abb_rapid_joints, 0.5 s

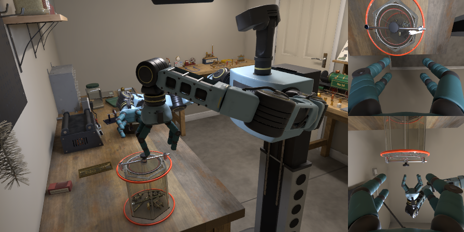R joints 52 39 -36 81 -55 71 25, 551 -90 255, 4 98 -21, -100 4 0, 79, tips 19 -48 131, 19 48 131, -19 48 132, -19 -47 131. L joints 108 28 -86 75 -78 105 -133, 527 133 287, 1 0 -100, -100 4 -1, 64, tips 19 40 131, 19 -39 131, -19 -39 131, -19 39 131. Torso joints 751. Base. Camera 698 757 642, -31 -87 -38, -93 36 -6
T_ROB_R: MoveAbsJ [51.7,38.9,-36.3,81.5,-55.1,71.2,24.9], vmax, fine, tool0;
T_ROB_R: g_MoveTo 79.0;
T_ROB_R: Set_thumb [18.9,-47.5,131.5];
T_ROB_R: Set_index [18.6,47.7,131.1];
T_ROB_R: Set_middle [-18.6,47.5,131.5];
T_ROB_R: Set_ring [-18.6,-47.1,131.5];
T_ROB_L: MoveAbsJ [108.1,27.9,-86.2,75.5,-77.9,105.1,-132.6], vmax, fine, tool0;
T_ROB_L: g_MoveTo 63.6;
T_ROB_L: Set_thumb [18.5,40.4,130.8];
T_ROB_L: Set_index [18.6,-39.4,131.2];
T_ROB_L: Set_middle [-18.6,-39.3,131.0];
T_ROB_L: Set_ring [-18.6,39.3,131.1];
Set_torso [751.1];
Set_base [0.0,0.0,0.0];

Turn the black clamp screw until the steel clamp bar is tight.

T_ROB_R: MoveAbsJ [52.7,41.4,-34.5,80.0,-52.9,75.0,24.6], vmax, fine, tool0;
T_ROB_R: g_MoveTo 79.8;
T_ROB_R: Set_thumb [19.0,-47.2,131.4];
T_ROB_R: Set_index [18.6,48.2,131.1];
T_ROB_R: Set_middle [-18.6,48.1,131.5];
T_ROB_R: Set_ring [-18.6,-46.9,131.4];
T_ROB_L: MoveAbsJ [114.2,41.7,-90.6,85.8,-72.9,106.5,-135.9], vmax, fine, tool0;
T_ROB_L: g_MoveTo 80.5;
T_ROB_L: Set_thumb [18.5,48.4,130.8];
T_ROB_L: Set_index [18.6,-48.4,131.2];
T_ROB_L: Set_middle [-18.6,-48.3,131.0];
T_ROB_L: Set_ring [-18.6,48.3,131.1];
